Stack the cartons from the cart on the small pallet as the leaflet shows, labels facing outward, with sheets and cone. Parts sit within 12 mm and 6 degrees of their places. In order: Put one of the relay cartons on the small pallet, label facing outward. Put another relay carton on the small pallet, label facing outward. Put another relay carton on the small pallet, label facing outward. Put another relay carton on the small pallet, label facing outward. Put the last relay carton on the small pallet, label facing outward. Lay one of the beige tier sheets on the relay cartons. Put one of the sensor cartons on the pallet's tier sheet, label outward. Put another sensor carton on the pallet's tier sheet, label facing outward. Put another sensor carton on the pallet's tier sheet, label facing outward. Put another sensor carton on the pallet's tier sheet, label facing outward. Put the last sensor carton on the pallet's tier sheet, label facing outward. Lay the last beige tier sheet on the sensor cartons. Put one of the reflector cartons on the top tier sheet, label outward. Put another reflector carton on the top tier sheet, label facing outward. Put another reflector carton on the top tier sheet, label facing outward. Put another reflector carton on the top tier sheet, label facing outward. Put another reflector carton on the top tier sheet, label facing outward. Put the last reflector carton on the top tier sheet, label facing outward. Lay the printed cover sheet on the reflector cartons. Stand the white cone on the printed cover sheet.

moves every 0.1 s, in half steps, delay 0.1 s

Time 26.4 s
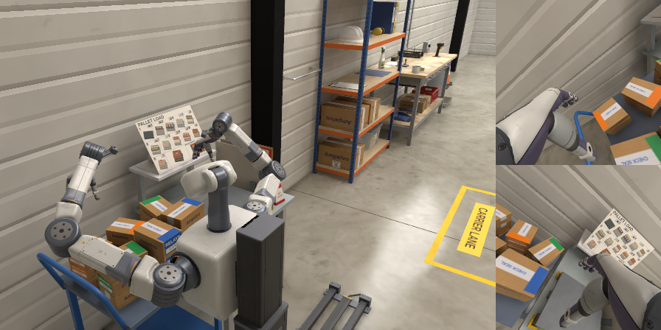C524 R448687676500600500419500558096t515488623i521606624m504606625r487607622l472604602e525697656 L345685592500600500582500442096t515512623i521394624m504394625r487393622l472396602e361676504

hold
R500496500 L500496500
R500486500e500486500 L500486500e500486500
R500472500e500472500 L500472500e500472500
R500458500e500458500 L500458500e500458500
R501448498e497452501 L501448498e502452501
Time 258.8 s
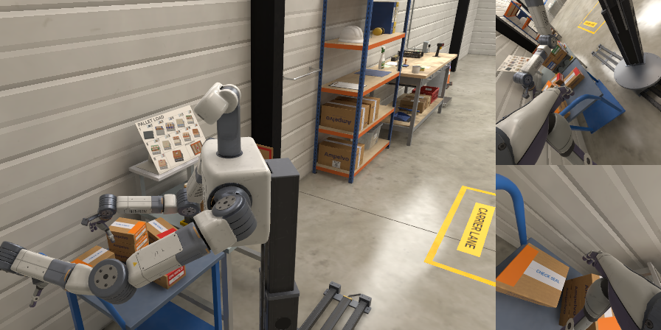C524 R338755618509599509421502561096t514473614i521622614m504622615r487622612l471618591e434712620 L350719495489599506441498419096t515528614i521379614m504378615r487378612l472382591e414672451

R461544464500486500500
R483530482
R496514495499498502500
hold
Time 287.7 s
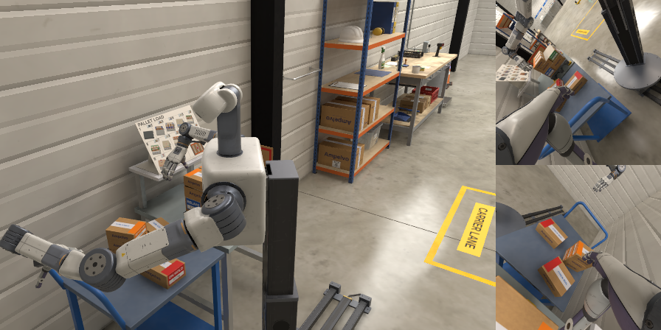C524 R408720704490599507456502410096t515472614i521622614m504622615r487622612l472616593e481665672 L346719514490599507432498427096t515528614i521379614m504378615r487378612l472382591e405672462

R406538416499490502500
R410542414499492502500
R409546411499492502500
R411546412501492503500
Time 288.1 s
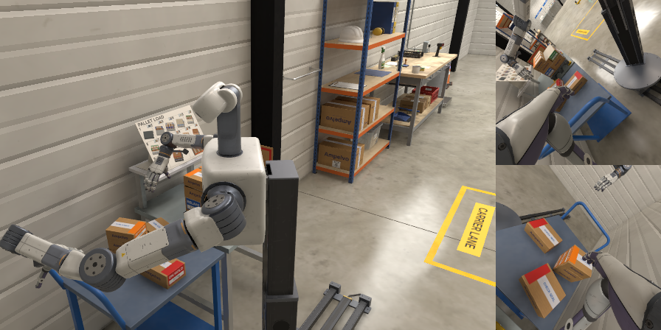C524 R389727687490599506461502408096t515472614i521622614m504622615r487622612l472616593e470668671 L346719513490599507432498427096t515528614i521379614m504378615r487378612l472382591e405672462

R412546411502492501500
R416548408500492500500
R417548409500492500500
R422548412499492502500
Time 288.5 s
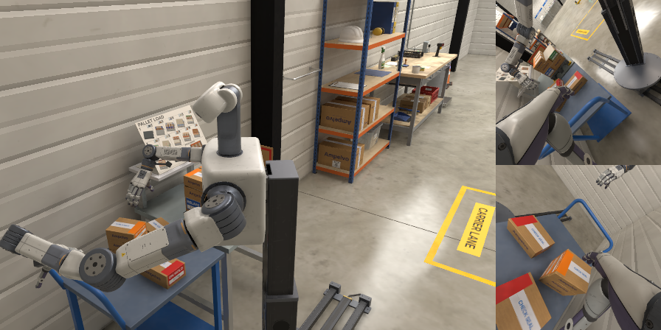C524 R372736670490599506467502406096t515472614i521622614m504622615r487622612l472616593e456679664 L346719514490599507432498427096t515528614i521379614m504378615r487378612l472382591e405672462

R428548418499494502500
R444546438500496500500
R464540459502496501500
R484524481
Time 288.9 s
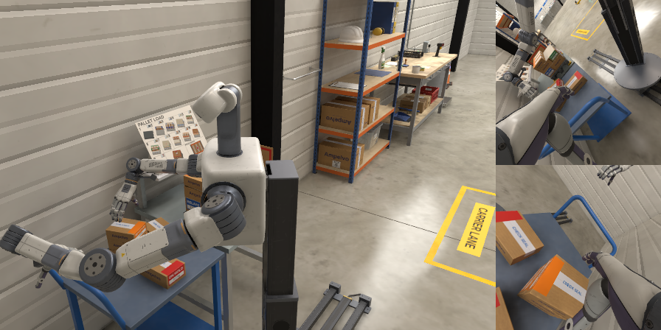C524 R358746654489599505471502404096t515472614i521622614m504622615r487622612l472616593e443686654 L346719513490599507432498427096t515528614i521379614m504378615r487378612l472382591e405672462

R495510492
hold
hold
hold
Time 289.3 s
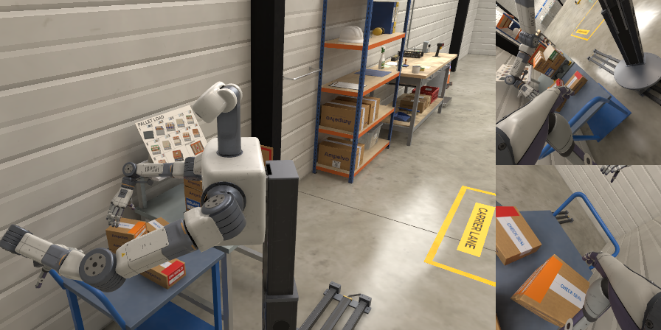C524 R355749651489599506472502404096t515472614i521622614m504622615r487622612l472616593e440688652 L347719514490599507432498427096t515528614i521379614m504378615r487378612l472382591e405672462

hold
hold
R499498502
hold
hold
